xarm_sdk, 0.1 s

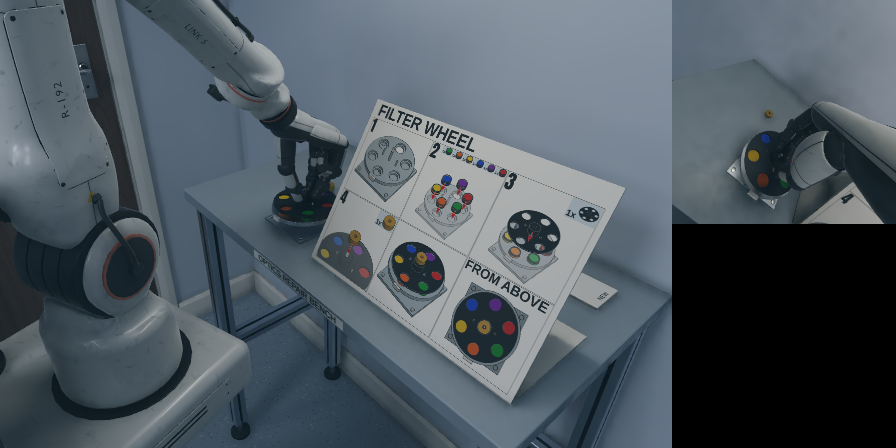R 525 43 931, 0 1 -100, 99 -16 -1, 13, tips 21 49 176, 35 87 178, 8 79 177, -14 61 80, -31 59 72. Base. Camera -191 -490 1408, 71 46 -53, 55 -84 0
arm.set_servo_cartesian([525.0, 42.9, 930.9, -179.7, -0.3, 80.7])
arm.set_gripper_position(84)
arm.move_thumb(21.3, 48.7, 176.1)
arm.move_index(34.6, 87.5, 178.1)
arm.move_middle(8.3, 79.4, 176.7)
arm.move_ring(-14.2, 60.8, 79.6)
arm.move_little(-31.1, 59.3, 72.0)
base.move(0.0, 0.0, 0.0)

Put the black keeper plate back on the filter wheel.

arm.set_servo_cartesian([525.0, 43.2, 929.1, -179.6, -0.2, 80.8])
arm.set_gripper_position(1)
arm.move_thumb(21.3, 52.8, 175.1)
arm.move_index(33.6, 84.5, 177.2)
arm.move_middle(8.3, 78.4, 176.7)
arm.move_ring(-14.3, 60.8, 79.5)
arm.move_little(-30.4, 58.8, 72.3)
base.move(0.0, -0.2, 0.0)
